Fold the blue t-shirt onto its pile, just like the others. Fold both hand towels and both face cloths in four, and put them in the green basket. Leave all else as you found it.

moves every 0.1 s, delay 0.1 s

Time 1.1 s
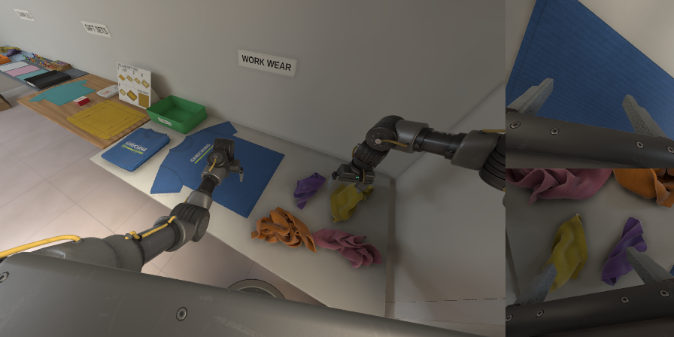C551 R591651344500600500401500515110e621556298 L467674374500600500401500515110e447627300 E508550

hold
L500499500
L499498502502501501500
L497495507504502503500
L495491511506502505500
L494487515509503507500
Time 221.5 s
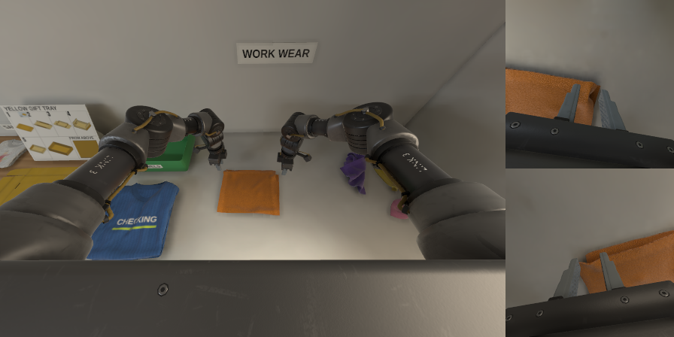C556 R535679365500600500488500401032e568574327 L454679372500600500512500599031e430576327 E500556

Re503501502 Le495500502
Re505503502 Le493502503
Re506503502 Le492503503
Re506504502 L500499500e492504503
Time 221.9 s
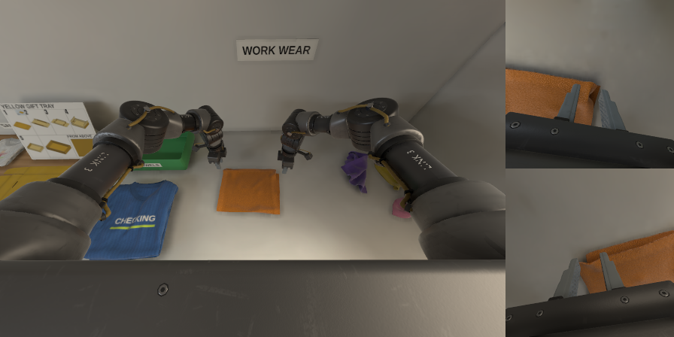C556 R535674365500600500488500401032e570570328 L454674372500600500512500599031e427572328 E500556

Re506505502 Le492504503
Re506506502 Le492505502
Re506506502 Le492505502
Re506506502 Le493505502
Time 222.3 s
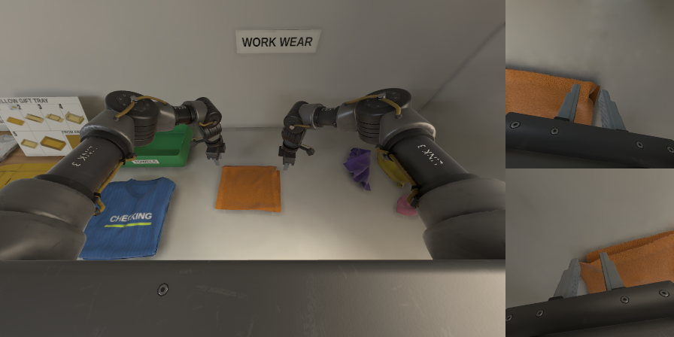C556 R535666365500600500488500401032e572564328 L454666372500600500512500599031e424566329 E500556

Re505506501 Le494505502
Re504505501 L500500500e495505501
R500500500e502504501 Le497504501
Re502504500 L500501499
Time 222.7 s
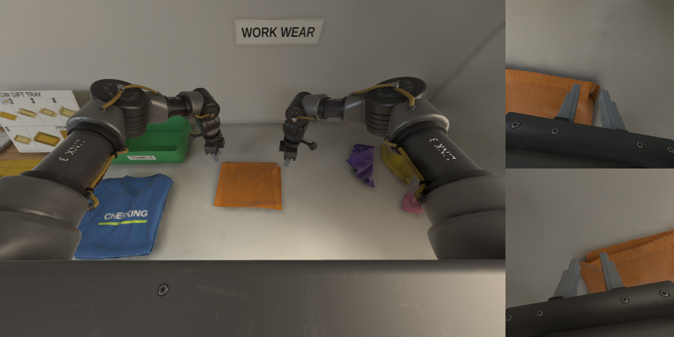C556 R535659365500600500488500401032e574559329 L454659372500600500512500599031e422560329 E500556

hold
hold
hold
hold
R500500493500497500500 L500499501500504500503
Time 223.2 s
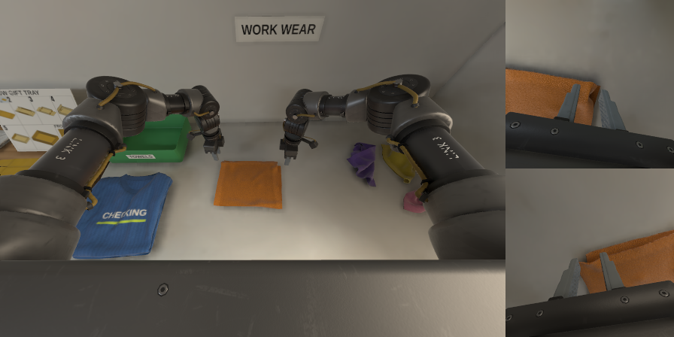C556 R535658365500600500488500401032e574558329 L454658372500600500512500599031e421560329 E500556

R499498487500492500504 L501498502500507500505
R498496480500488500500 L502496502500511500500
R497496475500485500506 L503496502500514500506
R495497472500483500500 L504496502501516500500
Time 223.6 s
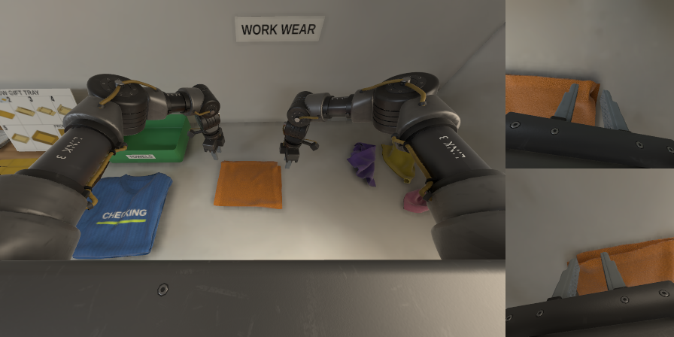C556 R534657357500600500504500400038e578557328 L455657373500600500527500596039e423558329 E500556

R494497473500482500503 L505496501500516500500
R493498474499482500500 L506497501500516500500
R491498475499483500503 L507498502500516500505
R490499476500483500500e496493501 L509498501500516500500
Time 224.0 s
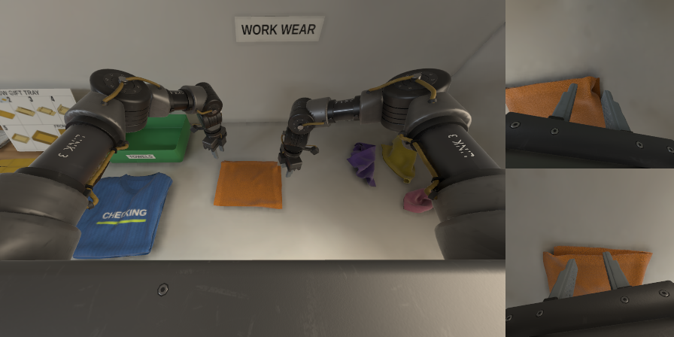C556 R531656347500600500529500404044e580555328 L457656374500600500548500588044e426556330 E500556

R490499478500483500503e493493502 L509498500500516500503
R489499479500482500500e492496502 L509499500501516500500
R488499480500482500500 L510500500500516500503
R488499482500483500500 L510499500500516500500
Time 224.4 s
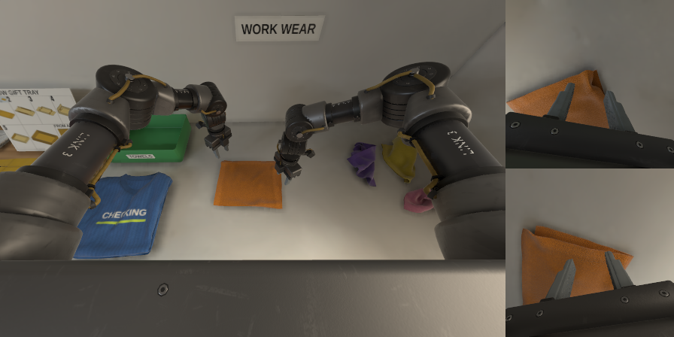C556 R527655338500600501552500415047e577552329 L461655374500600500567500574050e430555330 E500556

R488500484499483500503 L511499500500516500500
R487501486499483500500 L511500500500516500500
R485501487500483500500 L513502499500515500500e511504499
R483502487500483500500 L514502498500515500500e510505498
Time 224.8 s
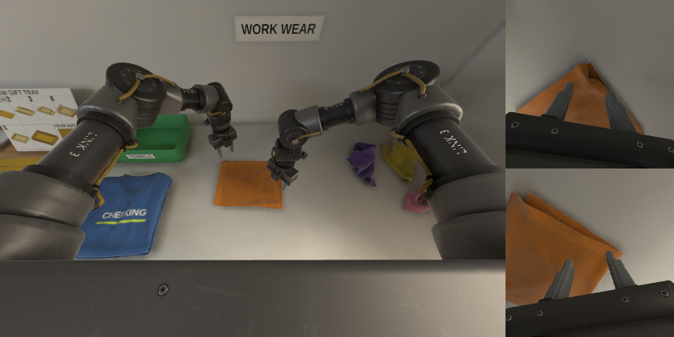C556 R521655332500600500572500430050e572552329 L466655374500600500582500557050e434554330 E500556

R482503487500482500500 L516503497500516500503
R480504487500482500500 L518503497501516500500
R478504488500483500503 L520504496501515500500
R476505489500483500500 L522505496500515500500
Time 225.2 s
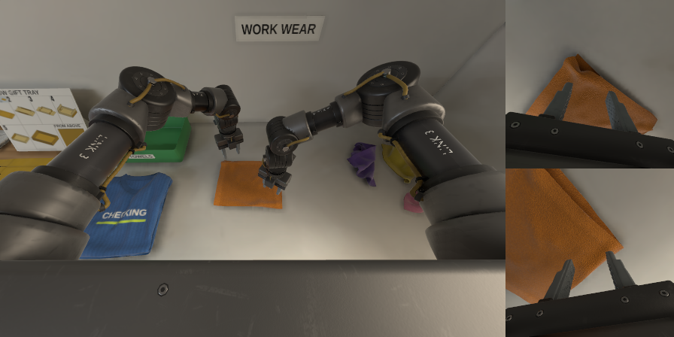C556 R513657326500600500587500451053e563553330 L474657372500600500593500536053e440556329 E500556

R475506490500483500500 L522506496500515500500e519509497
R474507491500483500500 L524507494500515500500e519512496
R472507492500483500500 L525508493500516500500e521513496
R471507493500483500500 L526508494500516500503e524511494
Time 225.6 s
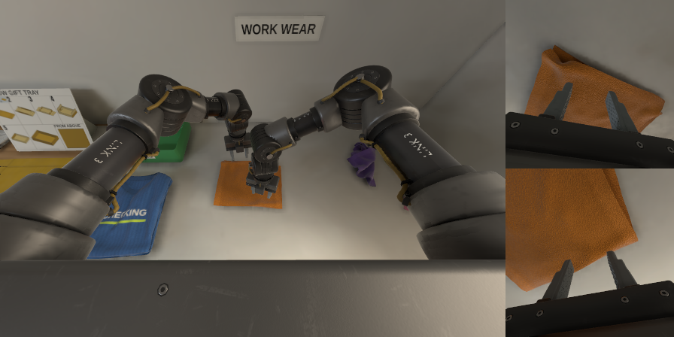C556 R502660323500600500597500474053e551556329 L484660370500600500599500514053e449560328 E500556

R472508494500483500503 L525508493500514500500e523511494
R477507495500486500500 L522506495500512500500e521510493
R482505497500490500500 L517505496500509500500e516508493
R490502499 L509503498
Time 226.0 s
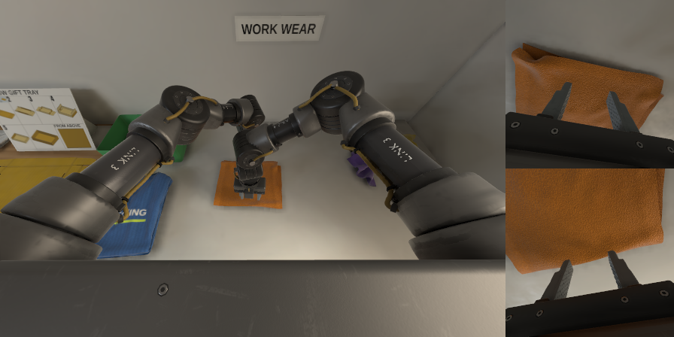C556 R492662321501600500600499494056e541557328 L493662368500600500600500496056e458564325 E500556

hold
hold
hold
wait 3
Le500509499
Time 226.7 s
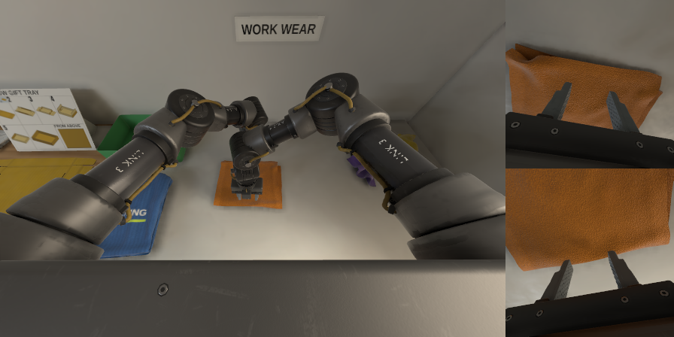C556 R491663321501600500600499495056e540558327 L493663368500600500600500496056e458565325 E500556

Le499514497
L500501499500501500500e500516497
L500500500e501514496
Le502513496
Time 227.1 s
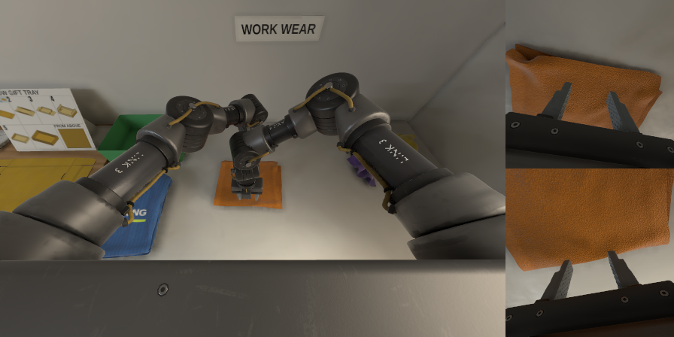C556 R491662321501600500600499495056e540557327 L494662368500600500600500495056e458570324 E500556

Le503511496
hold
Le503508496
hold
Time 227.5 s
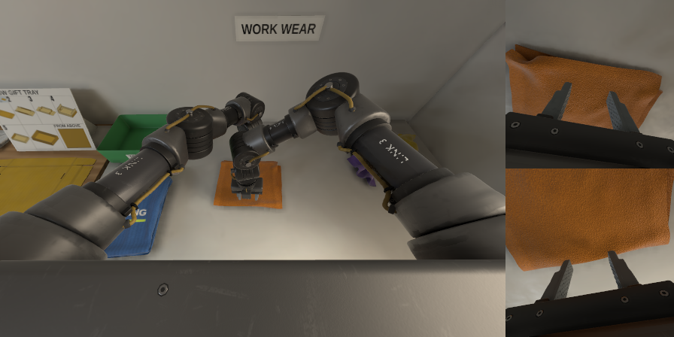C556 R491662321501600500600499495056e540557327 L493662368500600500600500495056e459574322 E500556

Le501509497
hold
Le497508498
hold
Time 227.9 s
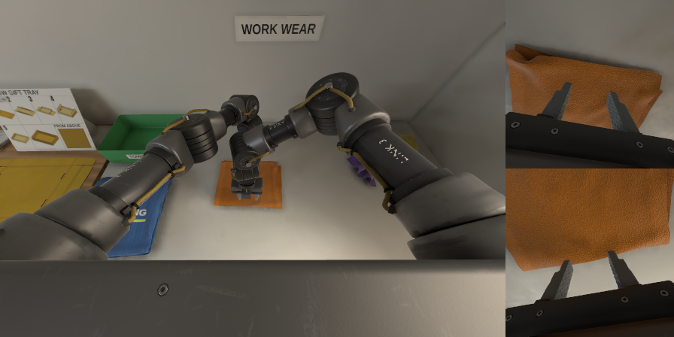C556 R491662321501600500600499495056e540557327 L493662368500600500600500495056e460577322 E500556

Le495511498
hold
Le493512498
Le492514497
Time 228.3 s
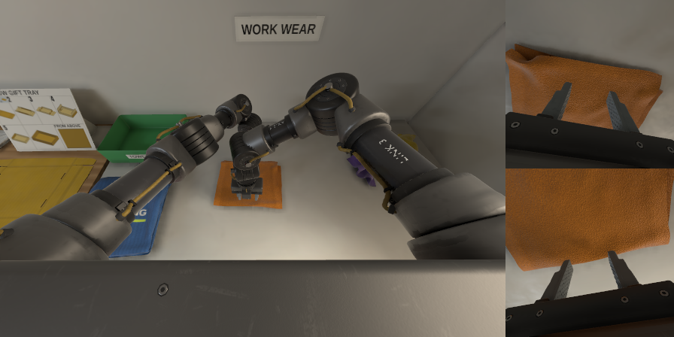C556 R491663321501600500600499495056e540557327 L493663368500600500600500495056e458581321 E500556

Le493515496
Le495514496
Le496517494
R500500500 Le497518493
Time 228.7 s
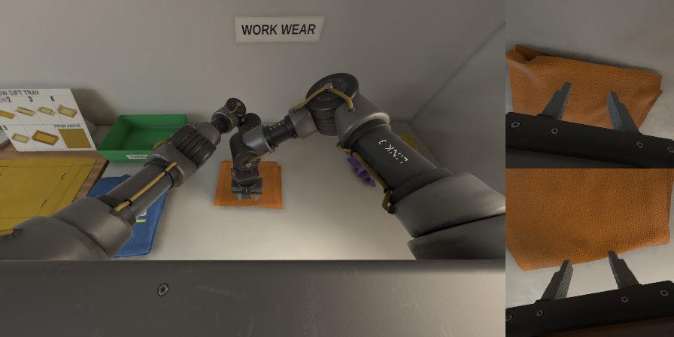C556 R491663321501600500600499495056e540558327 L493662368500600500600500495056e455587319 E500556

R500504500 L500503500
R500508500 L500508501
R500512501 L500513502
R500515502e503520498 L500516502
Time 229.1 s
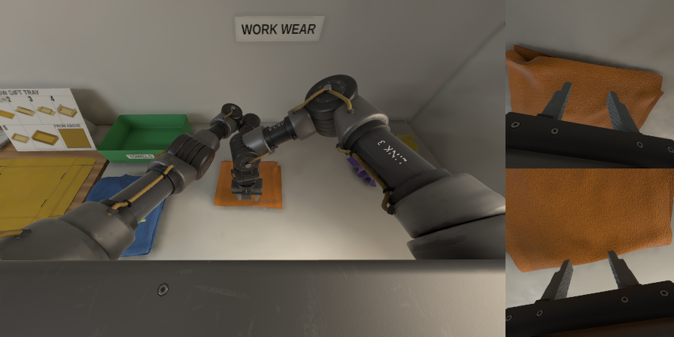C556 R491665321500600500600500495056e540560327 L493665368500600500600500495056e455591318 E500556

R500516501 L500515502
R501514501 L501513501
R501511501 L501511501
R500509500 L500509500
